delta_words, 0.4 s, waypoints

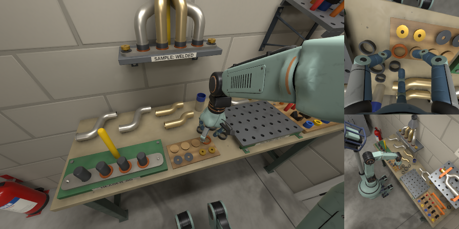R 155 451 336, -1 100 0, -100 -1 9, 53, tips 0 -35 147, 30 18 147, -30 17 147. Base. Head -14 45. Camera 1281, 0 70 71, 100 0 0

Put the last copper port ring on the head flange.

R right 5 down 42 away 4 tipaway 0t500501500i500500500m500500500
